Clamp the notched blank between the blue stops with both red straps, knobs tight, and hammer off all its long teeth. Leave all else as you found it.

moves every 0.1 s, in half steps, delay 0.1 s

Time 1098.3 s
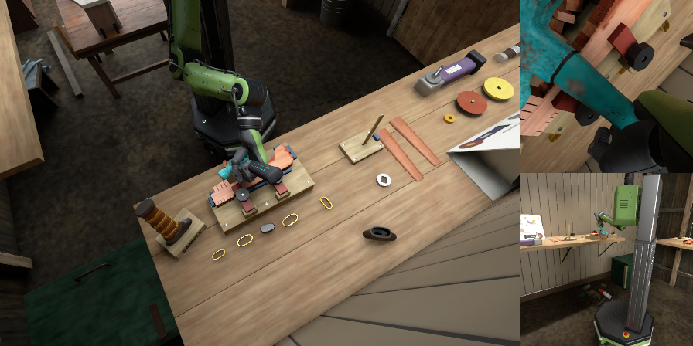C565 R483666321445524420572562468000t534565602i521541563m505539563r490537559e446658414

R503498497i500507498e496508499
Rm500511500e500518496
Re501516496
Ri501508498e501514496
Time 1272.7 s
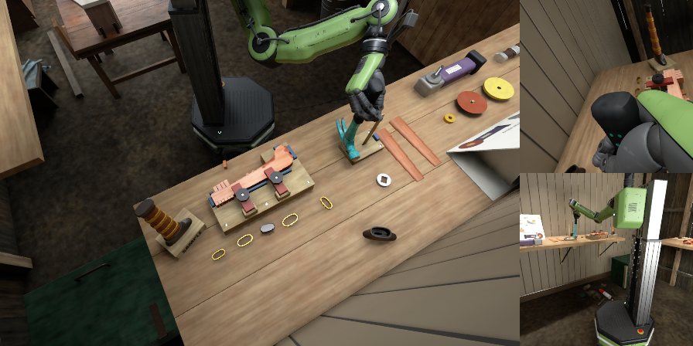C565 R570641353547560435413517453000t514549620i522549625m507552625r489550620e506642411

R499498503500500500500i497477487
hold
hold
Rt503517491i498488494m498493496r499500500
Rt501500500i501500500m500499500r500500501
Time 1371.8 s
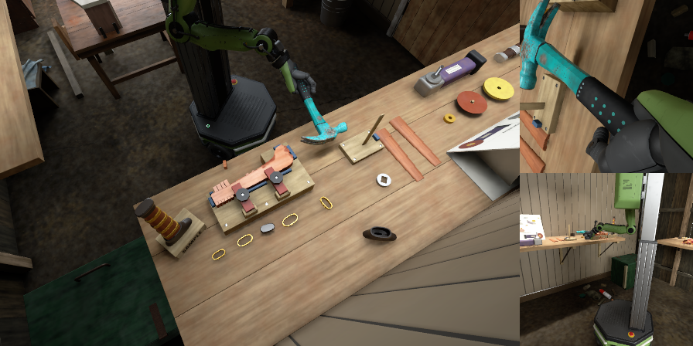C565 R548687416597523496480572433000t536564603i520537573m506536571r491533566e438662458

R500472420455484542500m500506482e530472436
R500466420457484542500e531464439
R494470419458484545500r499510481e531472439
R494466419458482544500m500506481e532470442
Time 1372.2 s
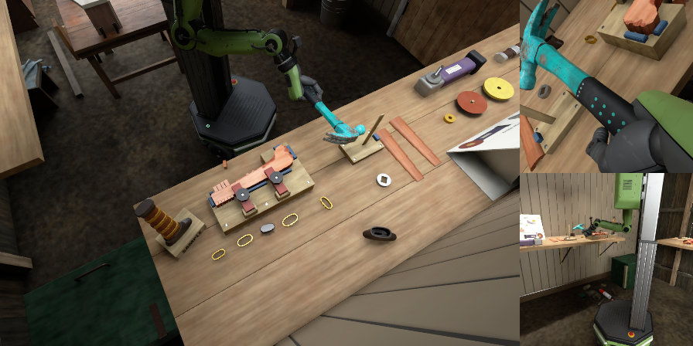C565 R549685403586551499472545415000t536563603i520537573m505536571r491532566e446659447

R493466418461482544500e532468445
R493466420464480543500r499510480e532466449
R493464420464478543500i499506479m501506481e532464452
R492464422465478544500e532466456
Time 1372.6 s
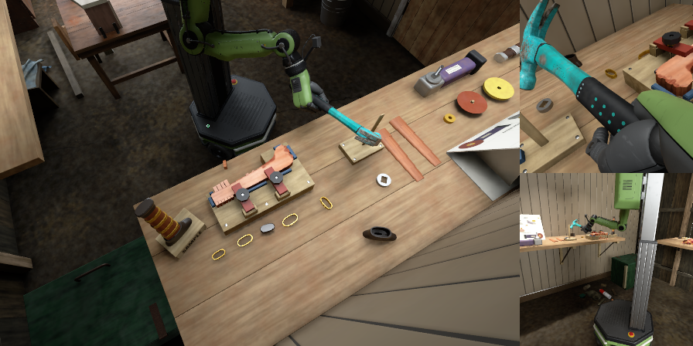C565 R549681388565576497477516404000t536563603i520537573m505536571r491532566e455655438

R489464423468478544500r500510480e531464458
R488464424470476545500e532460461
R487464426472474544500i500506479e531458465
R485462429475474543500e530458467
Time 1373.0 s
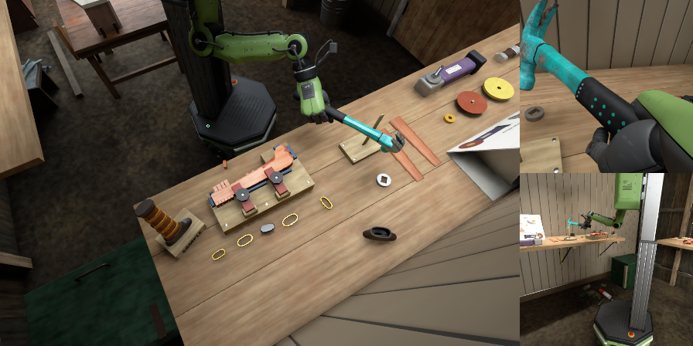C565 R547677373537593492495494400000t536563603i520536573m505536571r491532566e465649429

R481460432479474546500e529458469
R478458437481474545500m501506480e528458470
R477456443484474544500e527458472
R474452448486474545500e523458474
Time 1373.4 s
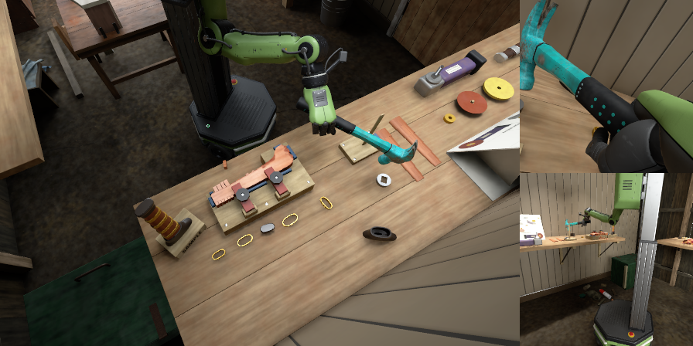C565 R543671360508599488517487402000t536563603i520536573m505535571r491532566e471644424

R470448453489474545500e523458474
R469444459493474545500e524456477
R467442463497474543500e528454475
R467440463501472543500
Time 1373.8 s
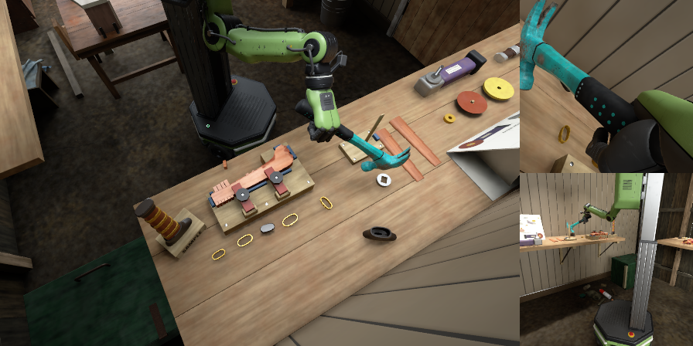C565 R534660348472595483543496410000t536563603i520536573m506535571r491532566e477633417

R465438462507472542500
R463436461513470539500
R463436461517468537500
R462436459518466535500m500506480e532432475
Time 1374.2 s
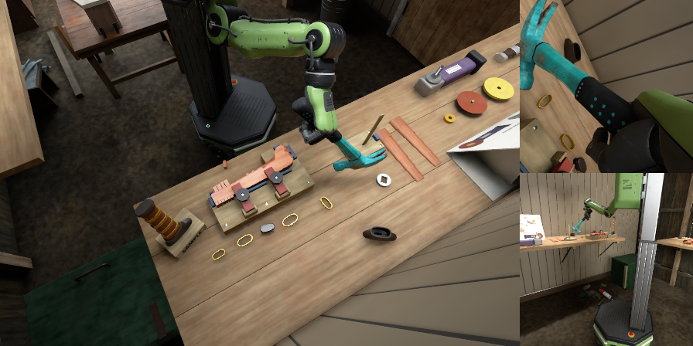C565 R522647339446582481558520421000t536563603i520536573m506535571r491532566e482623411

R457436459520462532500
R452432456520460529500e518418478
R447442460521456530500e512424481
R443436455519454526500
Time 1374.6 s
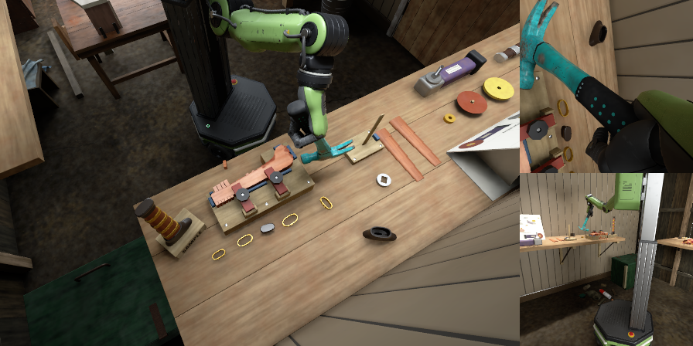C565 R510635331431568475567548444000t536563603i520536572m505535571r491532566e483610406

R438446459520454524500e498430480
R435446461521454523500e493426481
R433448463521454520500e489426484
R443464474517458515500e488446485
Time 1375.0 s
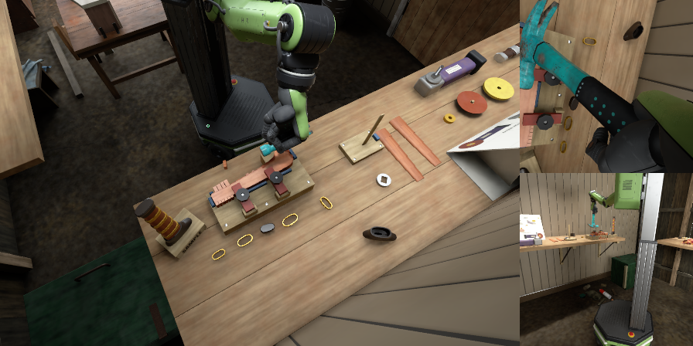C565 R497624321428558461569568475000t536563603i520536572m505535571r491532566e481599402

R457470482513468510500e487456490
R477484495508482505500e493470496
R491492504e498480499
Re502490501
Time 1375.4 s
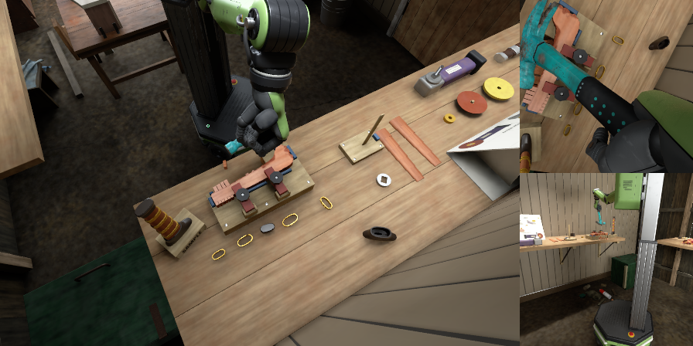C565 R489619316432556452566574492000t536563603i520536572m505535571r491532566e479595401

R499498509504500498500
R499498509506500499500e502488501
R497496508507500500500e502482501
Re502484501
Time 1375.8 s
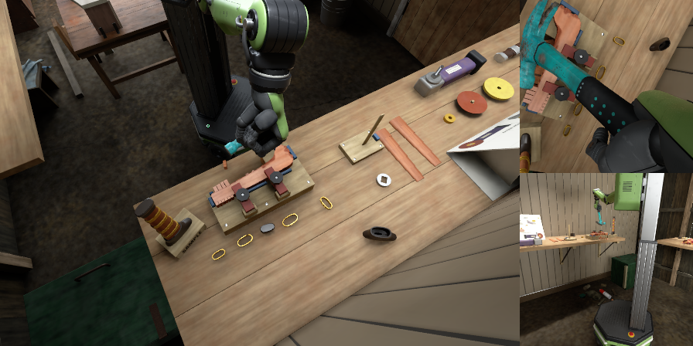C565 R489619317432556452567574493000t536563603i520536572m505535571r491532566e480594401

R499498509507500500500
hold
R499498506506500501500
R499498506506500501500e500498500
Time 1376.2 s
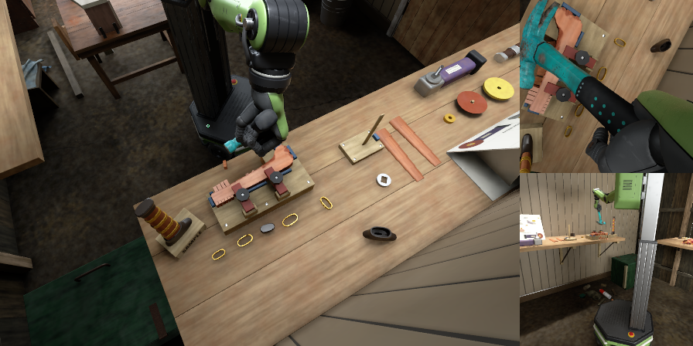C565 R489619317432556452567574494000t536563603i520536572m505535571r491532566e480593401

Re500504500
R499498509e498514499
Rm500506481e498512499
R500494504
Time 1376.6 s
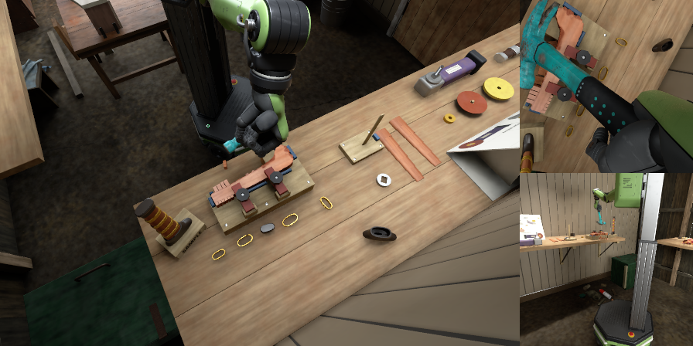C565 R489620317432556453566575494000t536563603i520536572m505535571r491532566e480592401

R499494506e500498500
R500498507507500500500e502496501
R500514507e500518500
R500528504e500534500
